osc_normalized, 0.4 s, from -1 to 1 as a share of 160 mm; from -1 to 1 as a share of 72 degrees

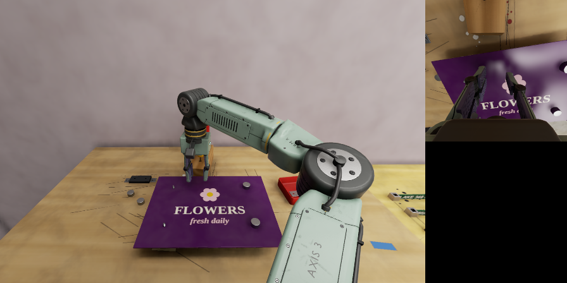R 762 41 109, -1 0 -100, -16 -99 0, 40. Base. Camera 247 -1 514, 88 -1 -48, -1 -100 0

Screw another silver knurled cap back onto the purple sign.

[0.057, 0.610, -0.012, 0.001, -0.002, 0.382, 0.33, 0.000, 0.000, 0.000]
